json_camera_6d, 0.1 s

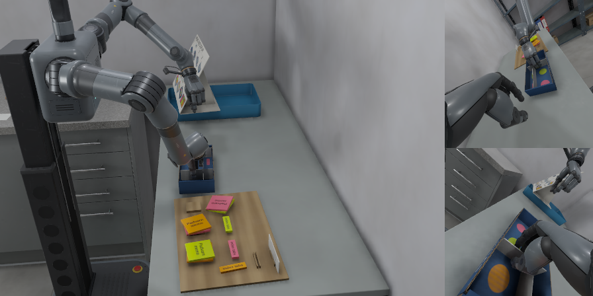R -109 92 1681, 3 83 56, -9 -55 83, 15, tips 16 31 123, 25 63 125, 6 63 125, -13 40 66. L -119 -171 1881, 7 91 41, -46 -33 82, 10, tips 17 -28 124, 25 -65 125, 6 -44 75, -13 -40 67. Base. Camera 909, -3 -88 -47
{"right": {"position": [-0.109, 0.092, 1.681], "rotation": [-0.995, 0.077, -0.057, -0.090, -0.553, 0.828], "gripper": 0.015, "thumb": [0.016, 0.031, 0.123], "index": [0.025, 0.063, 0.125], "middle": [0.006, 0.063, 0.125], "ring": [-0.013, 0.040, 0.066]}, "left": {"position": [-0.119, -0.171, 1.881], "rotation": [-0.887, 0.242, -0.394, -0.457, -0.333, 0.824], "gripper": 0.010, "thumb": [0.017, -0.028, 0.124], "index": [0.025, -0.065, 0.125], "middle": [0.006, -0.044, 0.075], "ring": [-0.013, -0.040, 0.067]}, "base": [0.000, 0.000, 0.000]}

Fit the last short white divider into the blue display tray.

{"right": {"position": [-0.109, 0.081, 1.674], "rotation": [-0.995, 0.077, -0.057, -0.091, -0.553, 0.828], "gripper": 0.026, "thumb": [0.017, 0.025, 0.123], "index": [0.025, 0.068, 0.125], "middle": [0.006, 0.068, 0.125], "ring": [-0.013, 0.040, 0.067]}, "left": {"position": [-0.119, -0.171, 1.881], "rotation": [-0.887, 0.242, -0.394, -0.457, -0.333, 0.824], "gripper": 0.010, "thumb": [0.017, -0.028, 0.124], "index": [0.025, -0.064, 0.125], "middle": [0.006, -0.044, 0.076], "ring": [-0.013, -0.041, 0.067]}, "base": [0.000, 0.000, 0.000]}
